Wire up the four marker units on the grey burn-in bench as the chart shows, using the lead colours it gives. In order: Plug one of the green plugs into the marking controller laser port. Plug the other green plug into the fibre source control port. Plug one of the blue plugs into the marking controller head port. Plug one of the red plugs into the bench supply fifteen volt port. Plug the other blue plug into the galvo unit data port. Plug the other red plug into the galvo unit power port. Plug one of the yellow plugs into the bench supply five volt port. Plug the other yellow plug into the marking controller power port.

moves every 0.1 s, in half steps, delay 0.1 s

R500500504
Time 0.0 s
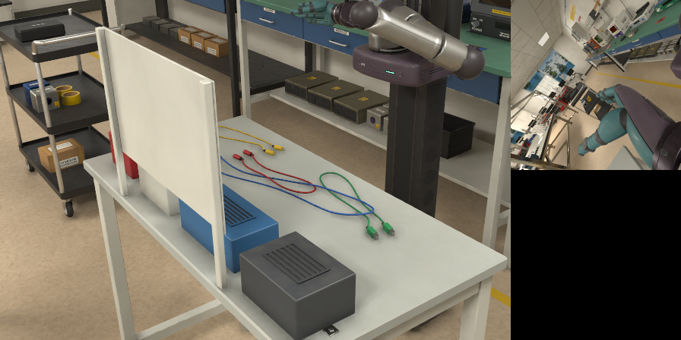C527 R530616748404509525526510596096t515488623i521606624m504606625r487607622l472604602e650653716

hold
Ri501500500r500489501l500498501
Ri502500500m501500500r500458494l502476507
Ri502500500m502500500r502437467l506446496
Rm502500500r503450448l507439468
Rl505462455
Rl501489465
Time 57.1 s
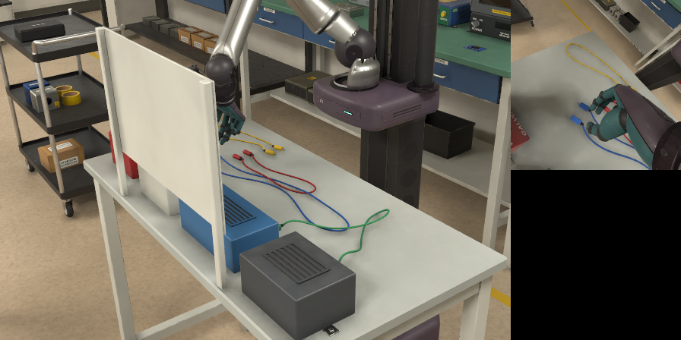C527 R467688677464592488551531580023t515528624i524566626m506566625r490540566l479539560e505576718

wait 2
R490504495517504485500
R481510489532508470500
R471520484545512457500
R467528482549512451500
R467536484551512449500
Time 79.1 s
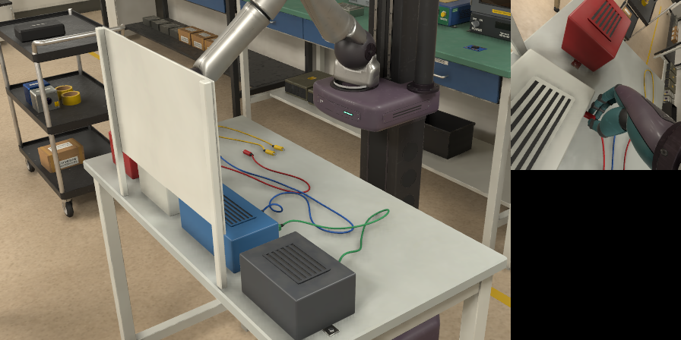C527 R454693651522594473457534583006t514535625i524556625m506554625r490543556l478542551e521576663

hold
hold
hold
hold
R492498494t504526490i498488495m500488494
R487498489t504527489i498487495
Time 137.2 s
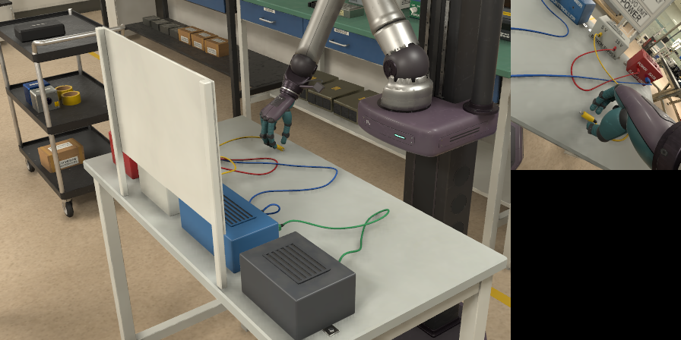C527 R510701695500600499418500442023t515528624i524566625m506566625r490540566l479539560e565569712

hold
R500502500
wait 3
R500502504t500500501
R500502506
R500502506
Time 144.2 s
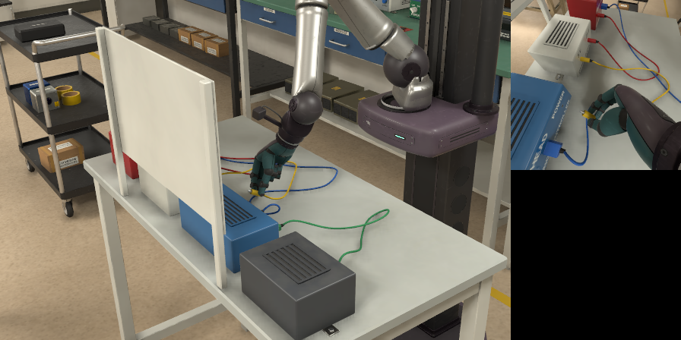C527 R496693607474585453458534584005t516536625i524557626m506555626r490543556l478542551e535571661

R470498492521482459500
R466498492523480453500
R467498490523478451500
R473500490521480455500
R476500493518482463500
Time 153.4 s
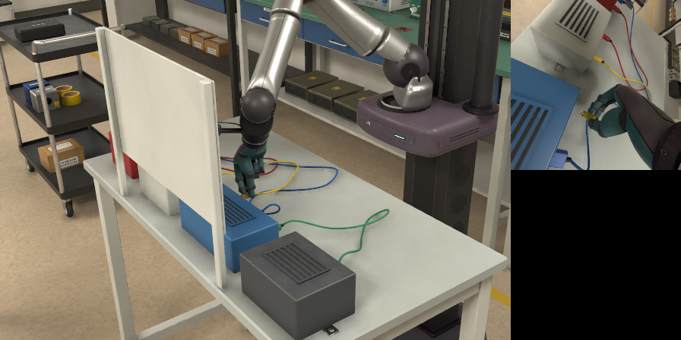C527 R489693606514594469465533587006t514535624i525556626m507556625r490543555l478542551e525582663

hold
R498500500502498496500
hold
hold
hold
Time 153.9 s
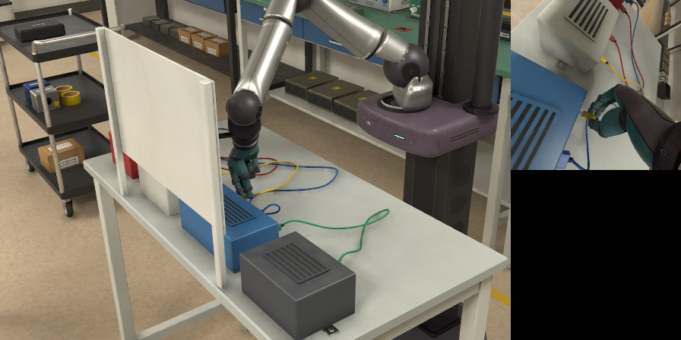C527 R488693605523594473466533588006t514535624i525556626m507556625r490543555l478542551e522586662

R496498496
R491498491
R489498491
R488498493
R492498496
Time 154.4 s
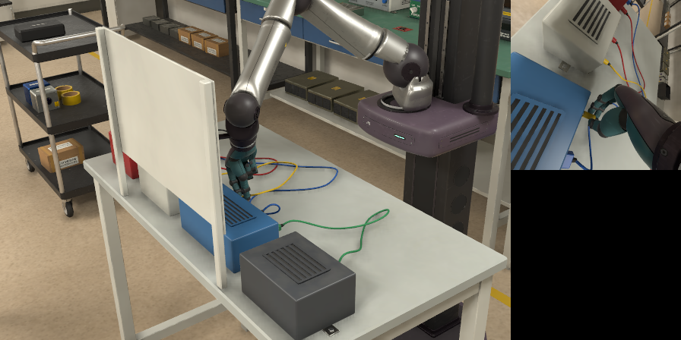C527 R487693604522594473466533588006t514535624i525556626m507556625r490543555l478542551e521587661

R492498494
R490498493
R490498493
R492500496
hold
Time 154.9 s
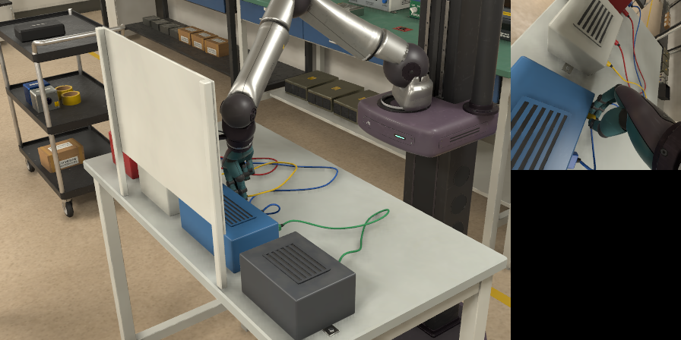C527 R485693603523594474466533588006t514535624i524556626m507556625r490543555l478542551e521588660

hold
hold
R492498494t504523491i497488495m498489494
R489496491t505526490i497486495m498487494
R485496487t505526489i497486494
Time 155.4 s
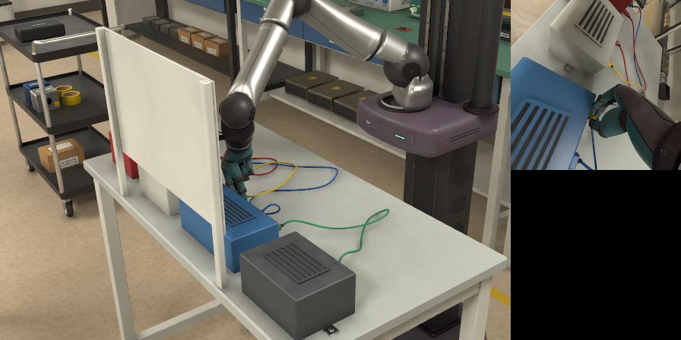C527 R484693603523594474466533588005t512536624i524556626m506556626r490543555l478542551e520589659

R485496487
R485496485t506526489i496486494m500486493
R485496483
R487496485
R491496489
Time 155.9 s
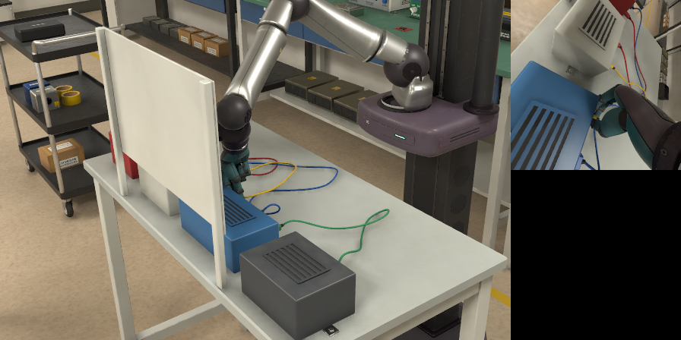C527 R483693602523594474466533588005t511537624i525556626m507558626r490543555l478542551e519590658

R495496492
R498496496
hold
R498496496
hold
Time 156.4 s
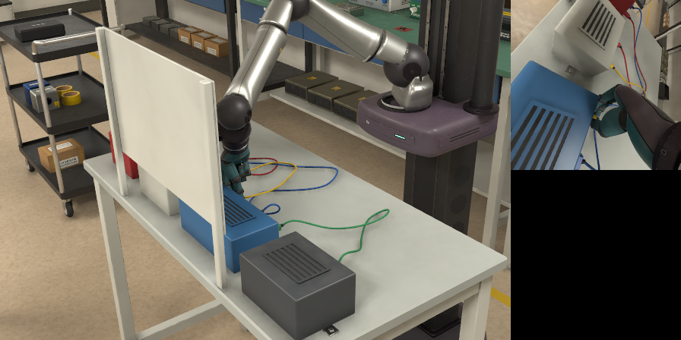C527 R483693602523594474466533588005t512537624i525556626m507557626r490543555l478542551e519590658

hold
R502496498
R504496500
R506496502
R508498502
hold
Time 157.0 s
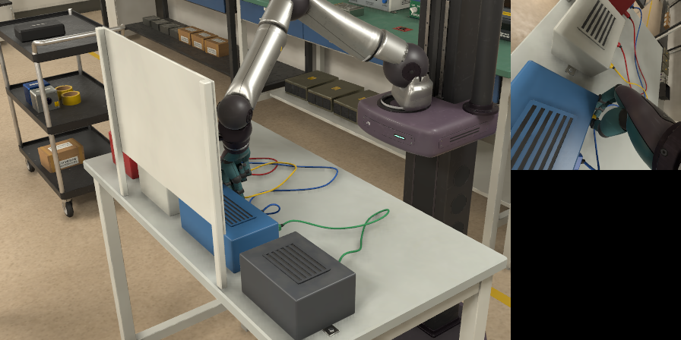C527 R483693602523594474466533588005t513537624i526556626m508557626r490543555l478542551e520590658

R506498502
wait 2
Rt504522491i496488495m498489494r500500501l500500501
Rt503506497i498500498m499501497r500498504l501499503
Rt502487500i499514500m500515499r500498507l501498507
Rt502480501i500516500m500516500r500498508l500498505
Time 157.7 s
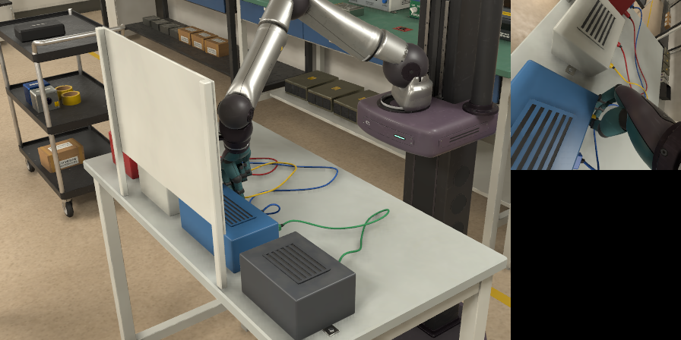C527 R483693602522594473466533588006t513536624i525557626m507558626r490543557l478541552e520589659

Rt501479501i499519500m499517501
Rt500489500i499510499m499508500r500499503l500500502
Rt500497500i499504500r500500502
hold
Rl501500501
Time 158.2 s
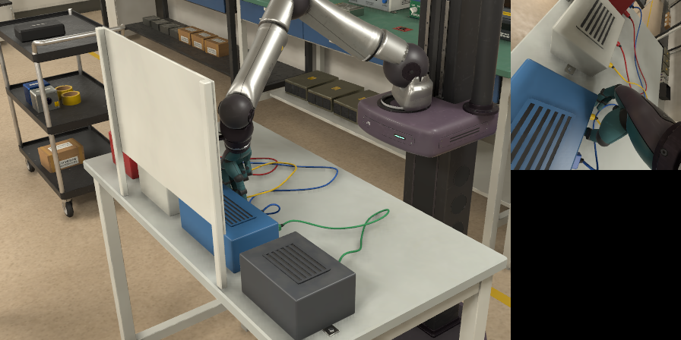C527 R484693602522594473466533588046t515516624i524577625m506577625r490540566l478539558e520589659

hold
R500496502
R500492504l500500501
R501476510500500504500
R507452518501498512500
R520434525502494528500
R538428530505490548500
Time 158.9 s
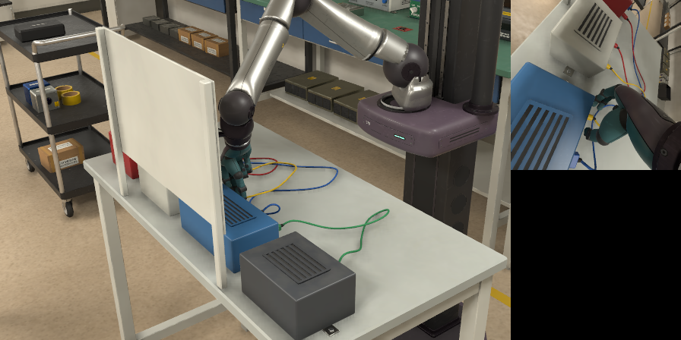C527 R484690603521594473465533588045t515516625i524577626m506577625r490541566l479539560e522587660

R562432532508488563500
R586436537510486571500
R603432544510488565500
R617422557511490553500
R614420563510494537500
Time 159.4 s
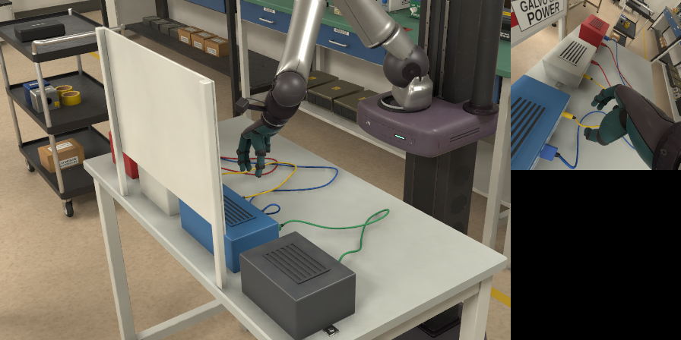C527 R494677610485597479449511585045t515516625i524577626m506577625r490541566l479539560e542566659

R602426562509496521500
R579442551
R556460538504500502500
R535476522
R519486513
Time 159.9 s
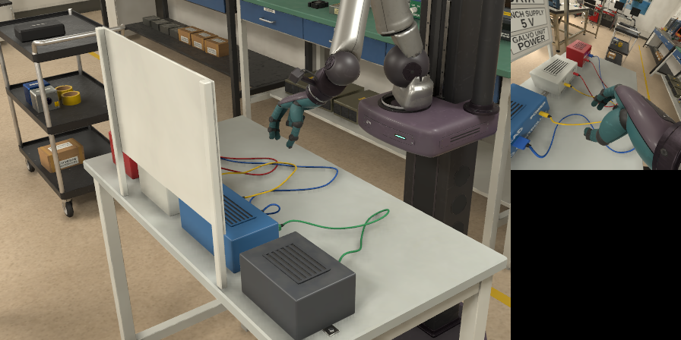C527 R512663620469594483446498584045t515516625i524577626m506577625r490541566l479539560e569552662

R508494506
hold
hold
hold
hold
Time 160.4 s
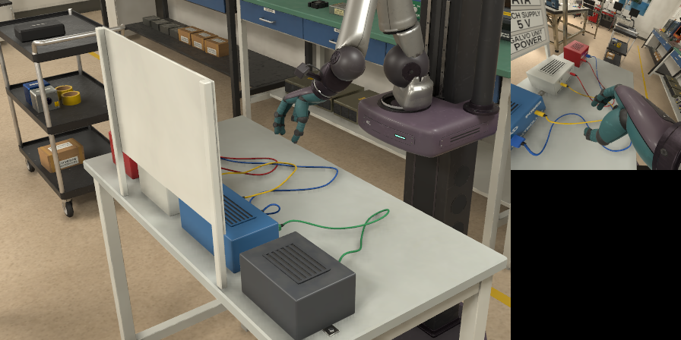C527 R515662622469594483446497584045t515516625i524577626m506577625r490541566l479539560e573551663

hold
hold
hold
hold
hold
